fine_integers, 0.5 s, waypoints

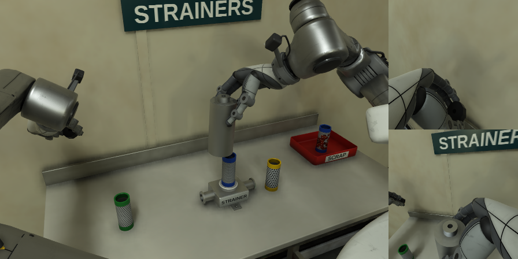R 478 48 285, 12 61 -79, 98 -21 -1, 50, tips 13 17 134, 26 83 135, 6 84 135, -11 46 60. L 719 346 218, 47 -48 -74, -72 -70 0, 32, tips 14 -25 134, 26 -73 135, 8 -73 135, -11 -47 60. Base. Camera -29 402 574, 77 -43 -47, -49 -87 -2
47809,4835,28513,-20458,-16524,-7003,5048,1301,1667,13406,2559,8283,13533,609,8388,13536,-1073,4604,6033,71854,34581,21811,24811,-10445,9639,3170,1441,-2537,13425,2566,-7318,13489,751,-7337,13524,-1084,-4711,6024,0,0,0

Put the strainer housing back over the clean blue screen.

51954,-418,29053,-21382,-15675,-7255,3571,1401,4869,12606,2389,6615,13225,600,6753,13103,-1070,4601,6032,71894,34534,21832,24817,-10451,9637,1666,1440,-4931,12732,2433,-6259,13237,680,-6247,13063,-1083,-4719,6026,12,-2,-4
